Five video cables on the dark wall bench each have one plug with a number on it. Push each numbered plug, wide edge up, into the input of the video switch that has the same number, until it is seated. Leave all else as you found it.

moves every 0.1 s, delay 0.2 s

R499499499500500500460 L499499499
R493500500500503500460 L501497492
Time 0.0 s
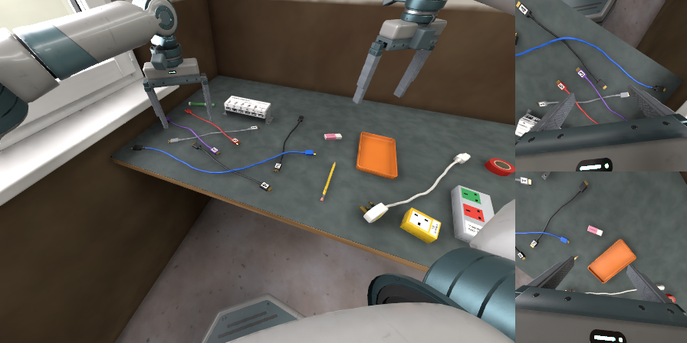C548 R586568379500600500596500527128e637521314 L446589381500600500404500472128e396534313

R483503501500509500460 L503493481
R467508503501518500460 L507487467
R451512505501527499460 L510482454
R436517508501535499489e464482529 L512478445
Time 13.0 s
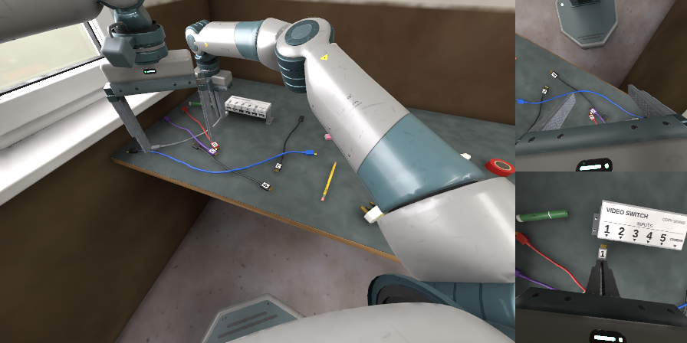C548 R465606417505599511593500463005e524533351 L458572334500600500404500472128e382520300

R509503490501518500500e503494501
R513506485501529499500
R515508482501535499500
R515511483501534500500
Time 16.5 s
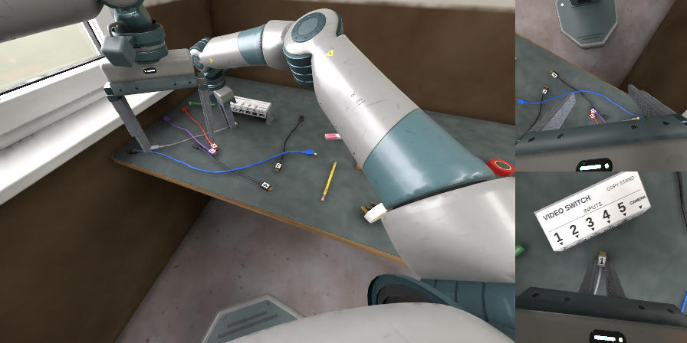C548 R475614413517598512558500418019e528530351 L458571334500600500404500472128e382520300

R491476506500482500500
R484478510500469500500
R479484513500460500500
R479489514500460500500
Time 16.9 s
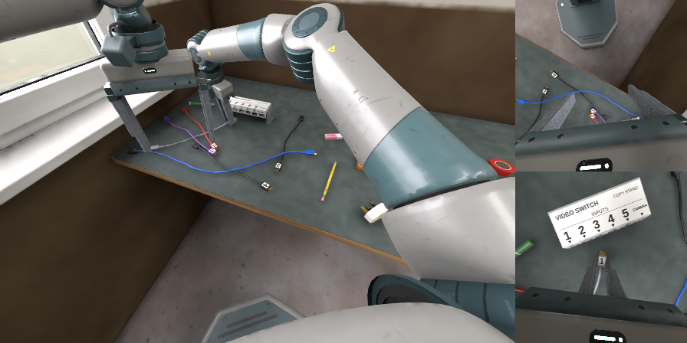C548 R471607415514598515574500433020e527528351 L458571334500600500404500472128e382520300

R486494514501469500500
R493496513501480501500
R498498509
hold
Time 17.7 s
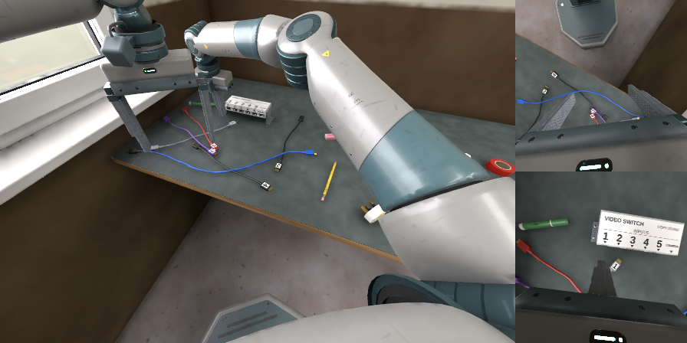C548 R466605420508598519593500463000e525531350 L458571334500600500404500472128e382520300

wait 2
R504502492499511501526
R508505486498524502500
R512510479497537503500
R513515476496543503500
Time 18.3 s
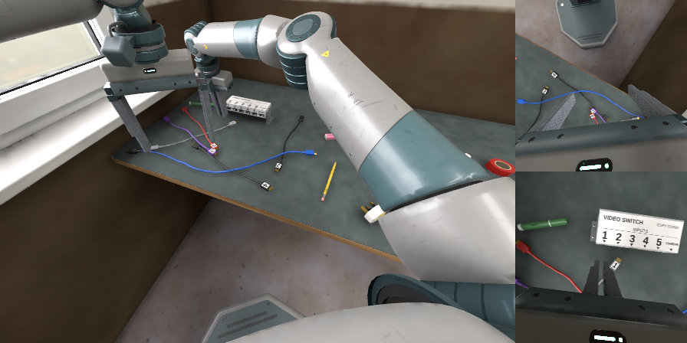C548 R467606419509598517589500454026e525531351 L458571334500600500404500472128e382520300

R511520480496535503500
R507522487497522502500
R504517493
R502509496500504500500
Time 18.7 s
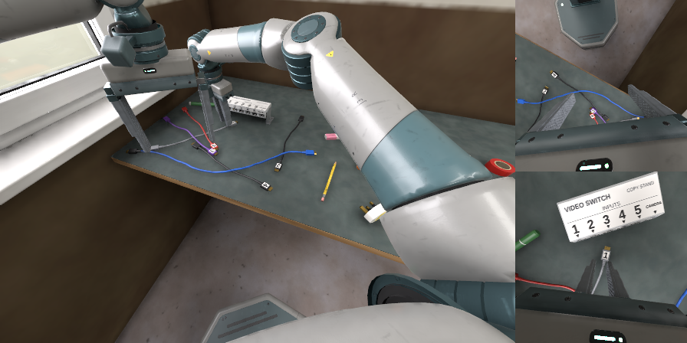C548 R470613413511599509563500422026e528532352 L458571334500600500404500472128e382520300

hold
hold
R501500499
hold
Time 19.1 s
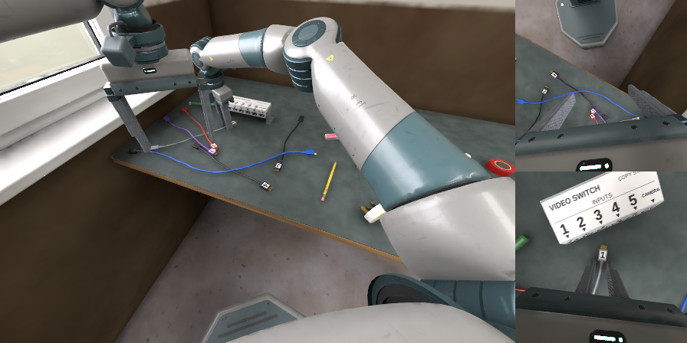C548 R471614412511599509561500421026e528533352 L458571334500600500404500472128e382520300

R501500499500500500474
hold
hold
hold
hold
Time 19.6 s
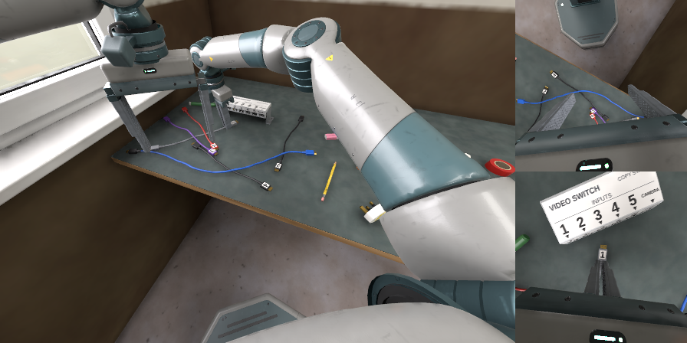C548 R471614412511599509561500421007e528533352 L458571334500600500404500472128e382520300

hold
R500490499500499500500
R499481500500496500500
R494475502500484500500
R488476503500471500500
R485482505500462500500
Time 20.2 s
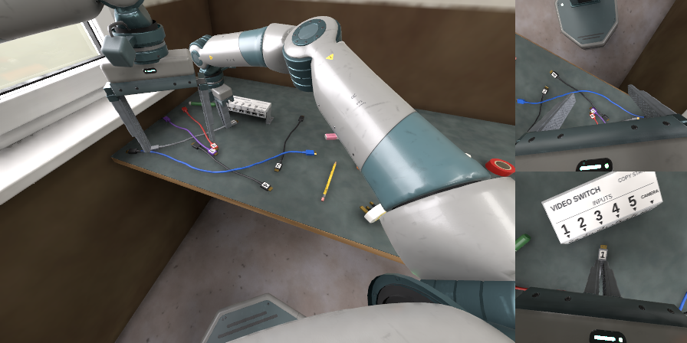C548 R470611412511599509563500423007e528531351 L458571334500600500404500472128e382520300

R484489506500462501500
R490494508500471501500
R496496509500482501500
R500497507
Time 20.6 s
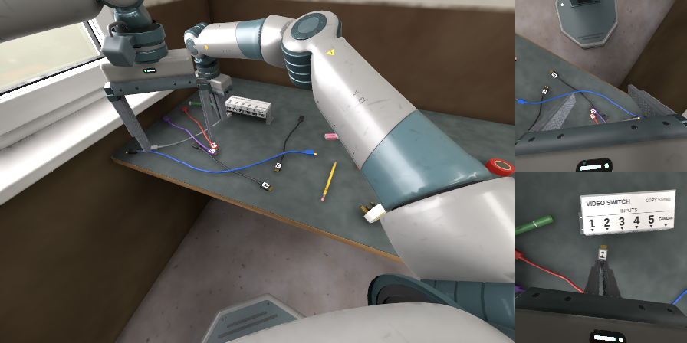C548 R466606414506599512588500453007e526531351 L458571334500600500404500473128e382520300

R501498504501496500500
hold
hold
hold
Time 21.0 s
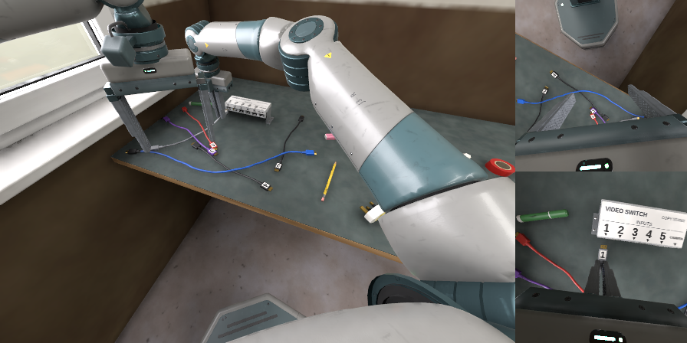C548 R465606417505599513593500463007e526532351 L458571334500600500404500472128e382520300

hold
hold
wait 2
R503498502
R505498506499500500500
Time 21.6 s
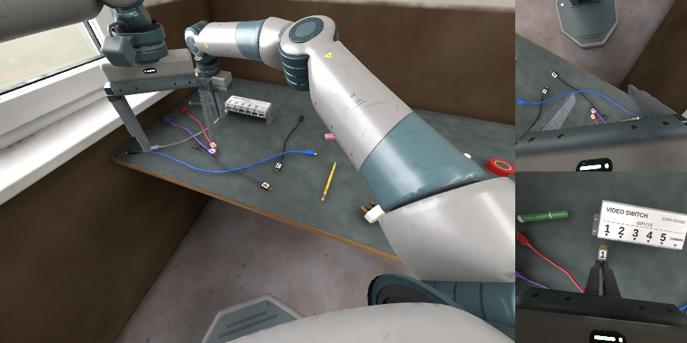C548 R465606417505599513593500463007e526532351 L458571334500600500404500472128e382520300

R506498507
R505499507
R504500505
R503501504501500500500
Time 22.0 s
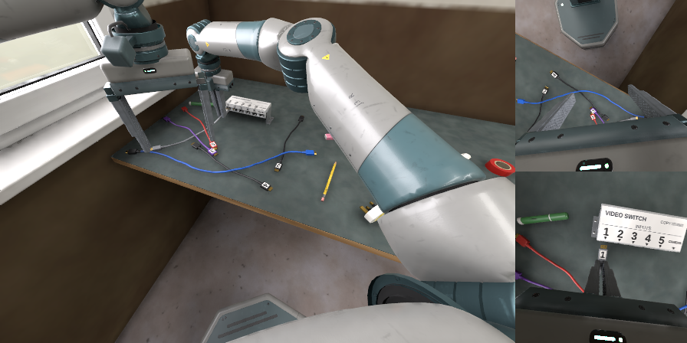C548 R466605419505599512593500463007e524534351 L458571334500600500404500472128e382520300

R504500503
hold
R503499502
R502499502
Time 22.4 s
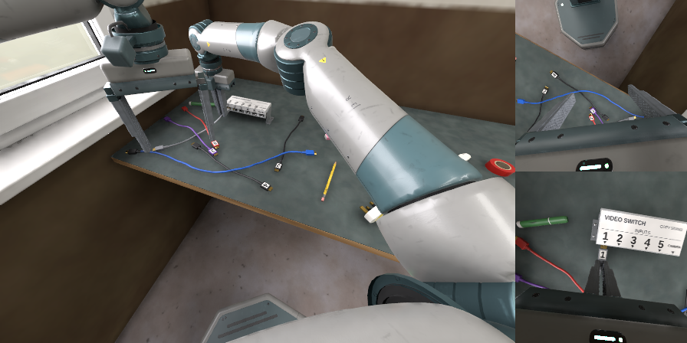C548 R467606420505599513593500463007e524534351 L458571334500600500404500472128e382520300

R502499502
R503499502
hold
hold
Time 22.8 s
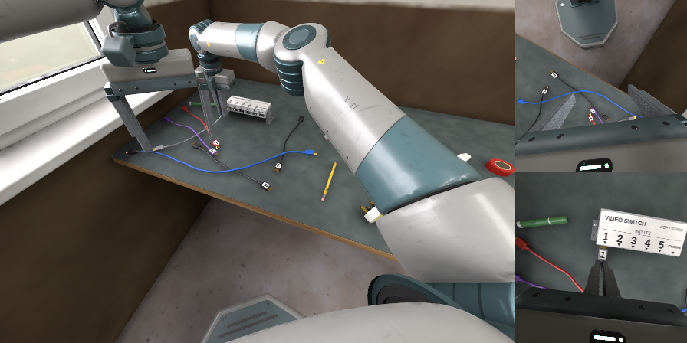C548 R467606421505599512593500463007e523535351 L458571334500600500404500473128e382520300

R504499503502500502500
R504500503503500504500
R504499503502500502500
R505498502501500498500
R504497503499501494500
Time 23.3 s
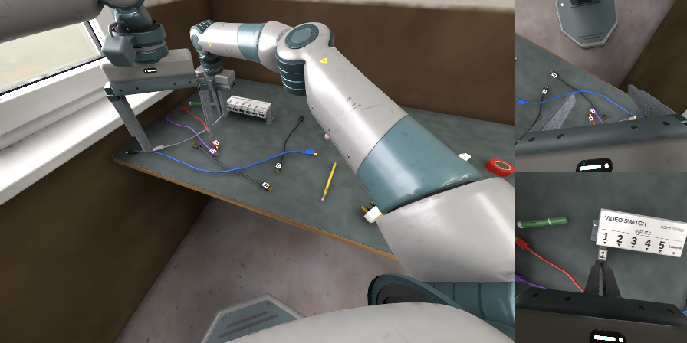C548 R467606421502599513593503464007e526534352 L458571334500600500404500473128e382520300

R504497503499501493500
R503497503501501497500
R503498503503500502500
hold
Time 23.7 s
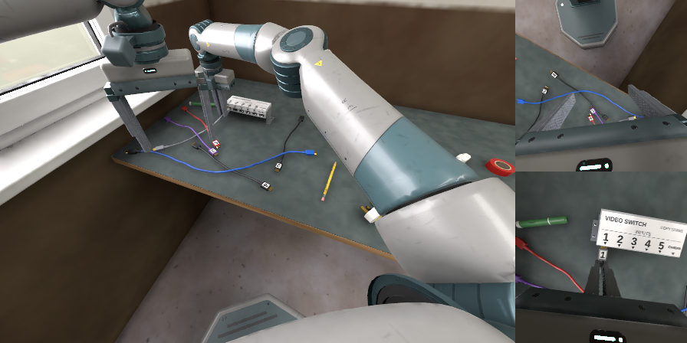C548 R467606421507599511593497463007e520537350 L458571334500600500404500473128e382520300

R504498502
hold
hold
hold
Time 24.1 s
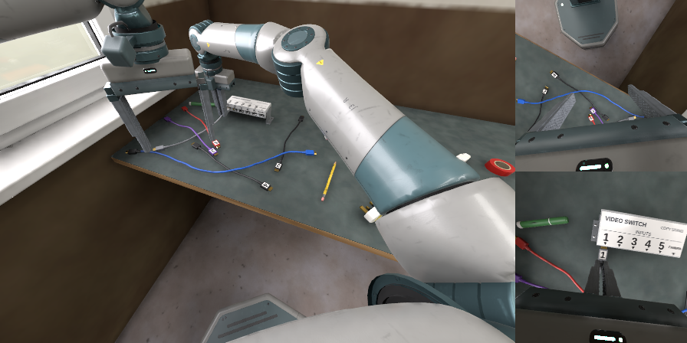C548 R467606421504599513593501464007e523535351 L458571334500600500404500472128e382520300

hold
R505498504
R506498507502500499500
R508498510
R509498511
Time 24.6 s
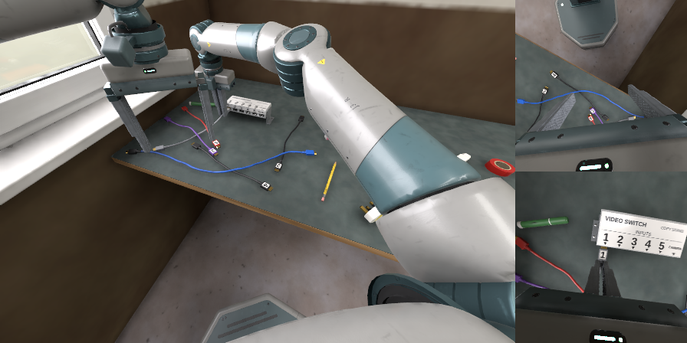C548 R467606421504599512593501464007e523535351 L458571334500600500404500472128e382520300

R509498511503501499500
R507498508
R505498504502501499500
R503498501501501500500
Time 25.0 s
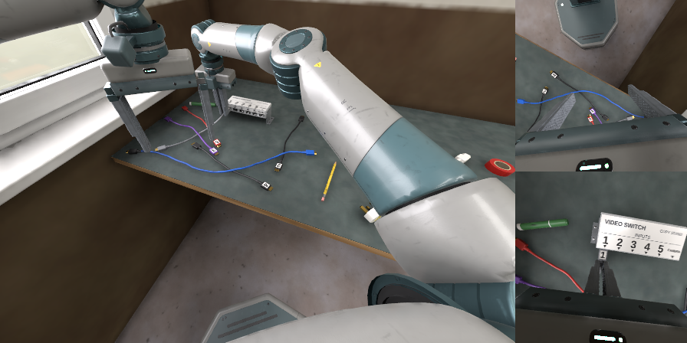C548 R467606423505599512593500464007e522536351 L458571334500600500404500473128e382520300

R502498499
R501498498
hold
R502498498
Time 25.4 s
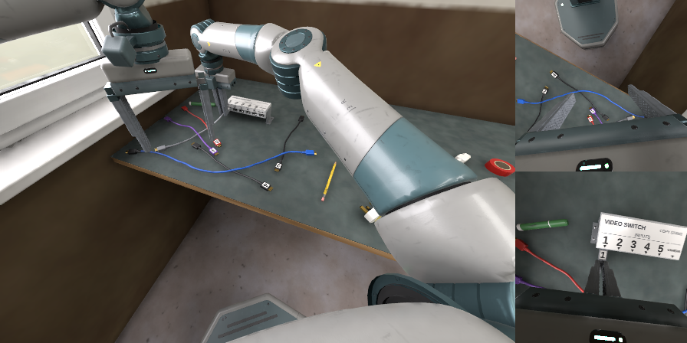C548 R467606422505599512593500463007e522536351 L458571334500600500404500473128e382520300

hold
hold
L501499499
hold
R502498498500500500533 L501499499500500500460
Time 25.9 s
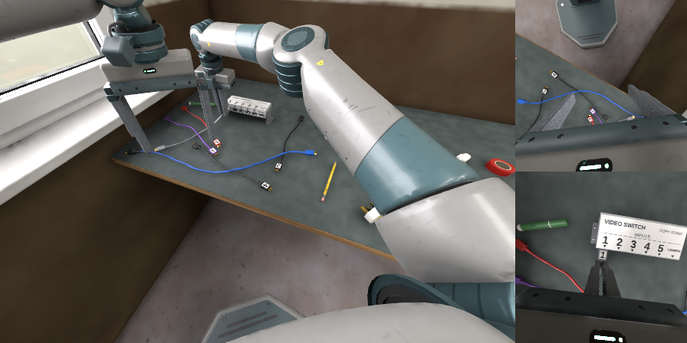C548 R467606422505599513593500463007e523535351 L458571334500600500404500472128e382520300

L501499499500500500460
R501498498 L501499499500500500460
L501499499500500500460
L501499499500500500460
L501499499500500500488
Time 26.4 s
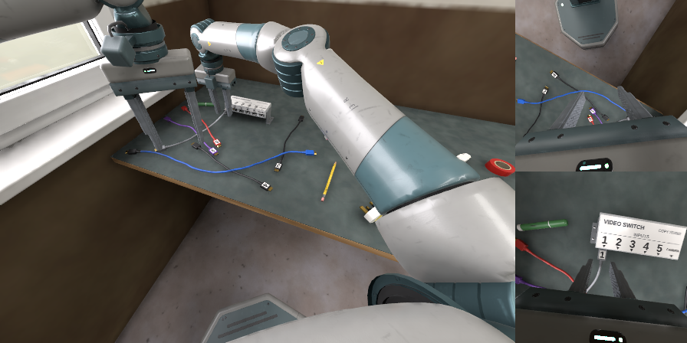C548 R467605422505599513593500463040e523535351 L458571334500600500404500472064e382520300

hold
hold
R501492497
R500480494
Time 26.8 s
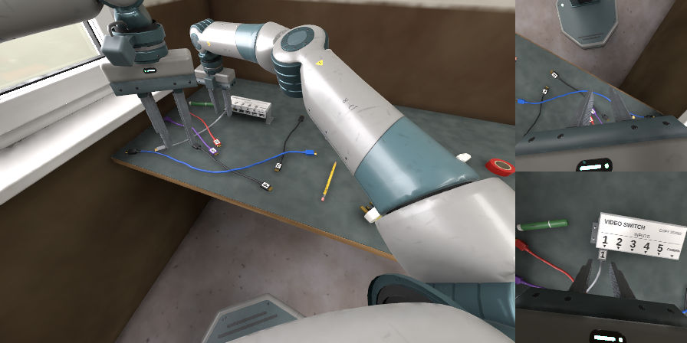C548 R467605422505599513593500463040e522535351 L458571334500600500404500472037e382520300

R502470486500505501500e506478498
R507465472500513501500 L500499499
R515470458499523502500
R522481445498533503500e549458499
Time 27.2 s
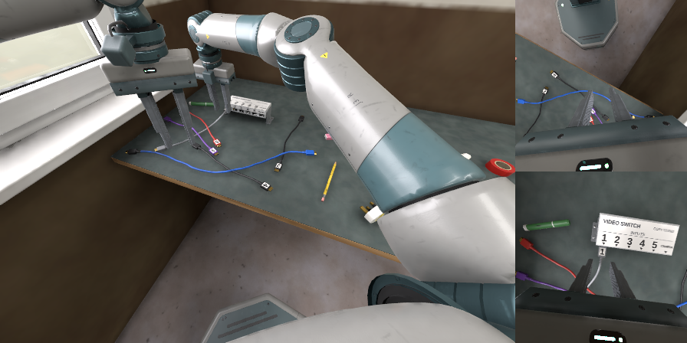C548 R468598418505599513591501459040e526528350 L458571334500600500404500472037e382520300

R528492437498541504500e553458496
R531499430497547504500e552460493
R533502426496551505500e550463490
R534503422496555505500
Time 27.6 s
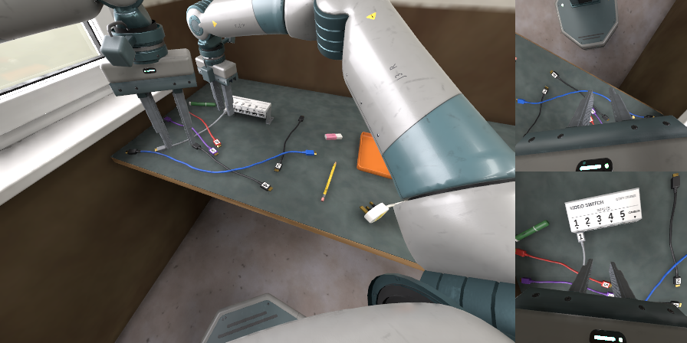C548 R475594400505599510567504426040e543513349 L457571334500600500404500472037e382520300

R535503420496557505500
R536503418496558505500e544464481
R536504418496556505500
R534506423497551504500e541479484
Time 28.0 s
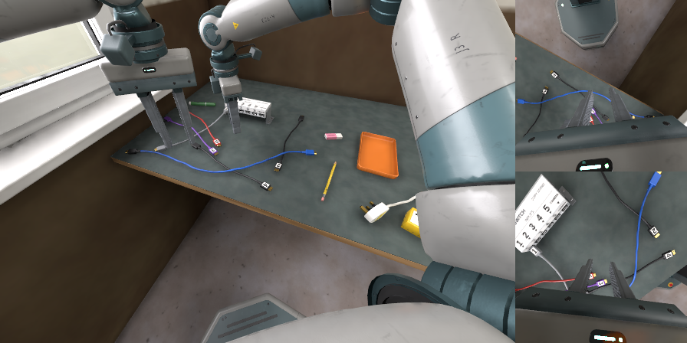C548 R487595373503600504503504400040e559500344 L457571334500600499404500472037e382520300

R530508430497544503500e538492490
R527512438498537502500e531497493
R524514445498531502500e526504498
R520514455499524501500e518506501
